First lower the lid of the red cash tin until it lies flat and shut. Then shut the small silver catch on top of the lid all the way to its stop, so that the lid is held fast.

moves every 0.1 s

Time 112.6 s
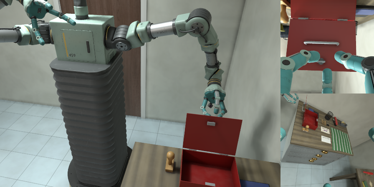C532 R420550453573544447447487416142t500418647i571541647m429541647e324563461 L574636433480530407586551498030t500523647i520489647m480489647e557555482

L499505496
hold
hold
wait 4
L498497502
hold
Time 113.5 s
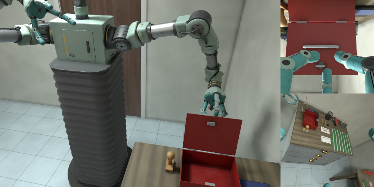C532 R420550453573544447447487416142t500418647i571541647m429541647e324563461 L574639431480530407588548496030t500523647i520489647m480489647e557557482

hold
hold
L499498502
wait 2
L498500497t500499500i499500500m501501500
L497503491t500496499i495503498m505503498
L496506483t500497500i497502500m503502500
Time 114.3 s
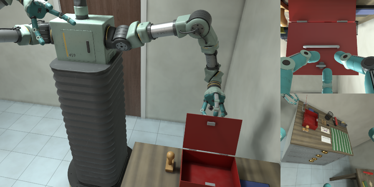C532 R420550453573544447447487416142t500418647i571541647m429541647e324563461 L573639430480530407588548496027t500522646i519489646m481489646e557557482

L495509477500499500500t500498499i498502499m502501499
L494510472t500496498i495503498m505503498
L494511470t500499500i499500500m501500500
L494509472t500497500i496502499m504502499
L495507476t500495498i494503497m506504497
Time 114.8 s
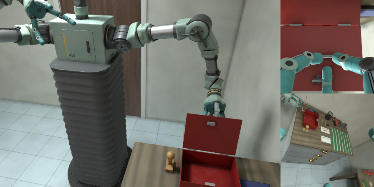C532 R420550453573544447447487416142t500418647i571541647m429541647e324563461 L572643420480530407588548497018t500518646i515491645m486491645e557560480

L495505482t500500501i501499501m498499501
L496503488t500500501i500500501m500500501
L497501493t500504502i505498503m495497503
Lt500502501
Li502499501
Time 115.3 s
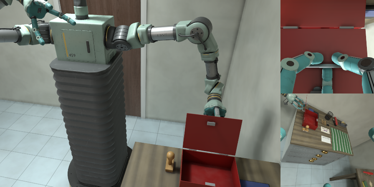C532 R420550453573544447447487416142t500418647i571541647m429541647e324563461 L571645414481530407588548497019t500518646i515492646m485491646e557562479

Lt500496500i497501500m503502500
Lt500495500i496502500m504502500
Lt500495500
Lt500495500i496502500m504502500
Lt500495500i496502500m504502500
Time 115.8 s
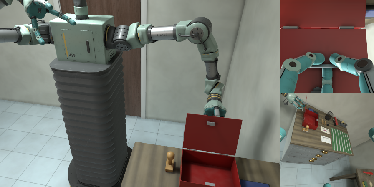C532 R420550453573544447447487416142t500418647i571541647m429541647e324563461 L571645414481530407588548497011t500513647i512493646m488493647e557562479

Lt500495500i496502500m502501500
Lt500495500i496503500m500500499
Lt500495500i496503500m499500499
Lt500495500i495503500
Lt500498499i498501499m503502499
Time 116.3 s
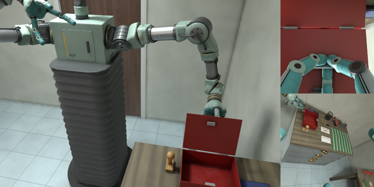C532 R420550453573544447447487416142t500418647i571541647m429541647e324563461 L571645414481530407588548497004t500507648i507496648m488493647e557562479

Lt500495497i494503496m508504497
Lt500494495i492505494m510505495
Lt500494496
Lt500493497m508505496
hold
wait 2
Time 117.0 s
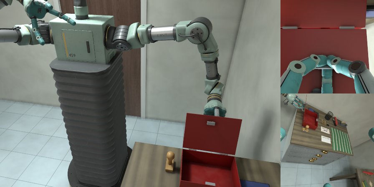C532 R420550453573544447447487416142t500418647i571541647m429541647e324563461 L571645414481530407588548497000t500506647i506496646m491494646e557562479

hold
Lm507505496
Lt500493496i492505495
L499497502m508505496
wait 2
L499495499501499499500i491506495
L498493496502499499500t500493496m508505495
